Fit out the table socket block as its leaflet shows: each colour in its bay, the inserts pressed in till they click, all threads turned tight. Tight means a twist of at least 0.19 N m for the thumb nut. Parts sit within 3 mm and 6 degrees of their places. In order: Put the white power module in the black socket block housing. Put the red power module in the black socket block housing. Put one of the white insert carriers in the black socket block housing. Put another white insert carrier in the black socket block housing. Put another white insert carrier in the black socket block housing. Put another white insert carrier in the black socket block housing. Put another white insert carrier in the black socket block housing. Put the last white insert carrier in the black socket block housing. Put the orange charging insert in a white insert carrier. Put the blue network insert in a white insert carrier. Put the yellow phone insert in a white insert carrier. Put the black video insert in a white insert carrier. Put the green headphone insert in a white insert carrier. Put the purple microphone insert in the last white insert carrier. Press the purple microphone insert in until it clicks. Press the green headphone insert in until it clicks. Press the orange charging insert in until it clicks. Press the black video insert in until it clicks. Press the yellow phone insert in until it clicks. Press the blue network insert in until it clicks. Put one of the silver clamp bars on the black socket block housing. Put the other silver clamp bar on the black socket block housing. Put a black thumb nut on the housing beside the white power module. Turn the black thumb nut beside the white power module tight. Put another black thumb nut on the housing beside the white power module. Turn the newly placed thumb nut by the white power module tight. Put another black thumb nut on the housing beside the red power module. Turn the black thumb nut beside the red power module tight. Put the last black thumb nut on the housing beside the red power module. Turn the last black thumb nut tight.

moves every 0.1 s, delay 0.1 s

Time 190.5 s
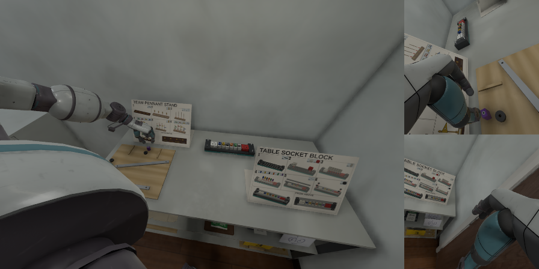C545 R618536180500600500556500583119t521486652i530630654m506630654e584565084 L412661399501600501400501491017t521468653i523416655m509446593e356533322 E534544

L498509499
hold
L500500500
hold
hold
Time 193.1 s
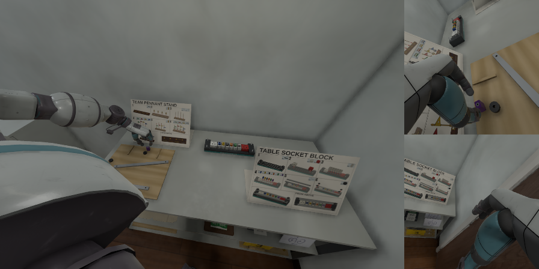C545 R617536179500600500556500583119t521486652i530630654m506630654e583564083 L409664399500600501400500492017t521468653i523416655m509446593e353541319 E534544

L501511500
L501514500501499499500
L500513500
L500510499500500500500
L501507500
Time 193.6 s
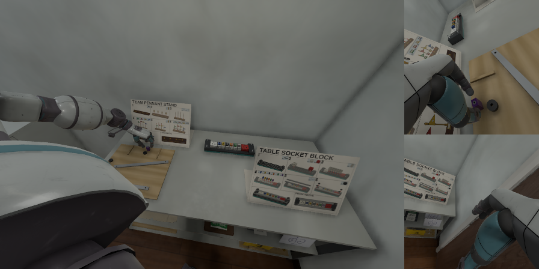C545 R617536179500600500556500583119t521486652i530630654m506630654e583564083 L410670398501600501400501492017t521468653i523416655m509446593e354543321 E534544

hold
L500501500
hold
hold
Lt500496500i500504500
Lt500495500i501506500
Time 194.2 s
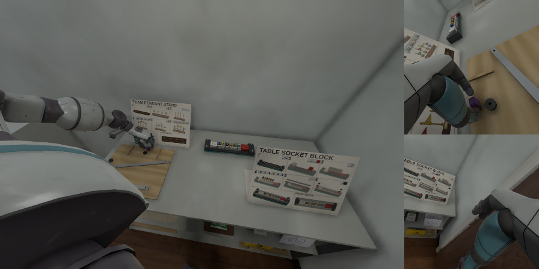C545 R617536179500600500556500583119t521486652i530630654m506630654e583564083 L410671399501600501400501492017t521468653i523416655m509446593e354544321 E534544

Lt500495500i501506500
Lt500496500i501506500
Lt500496500i500506500
Lt500496500i501506500
Lt500498499i500503499
